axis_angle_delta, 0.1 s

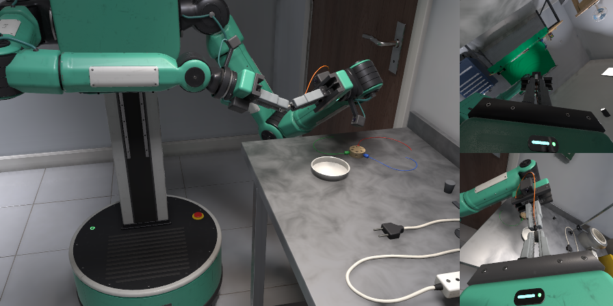R 496 348 992, 2 91 -41, 78 25 58, 10. L 487 388 987, 36 -93 -9, 67 19 72, 8. Camera 1351 75 1369, -86 16 -49, 19 98 0

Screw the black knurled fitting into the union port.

right position: 0.0 0.0 0.0; gripper: 0.0
left position: 0.0 0.1 0.1; rotation: 0.37 -0.93 -0.08 29.6; gripper: 0.5
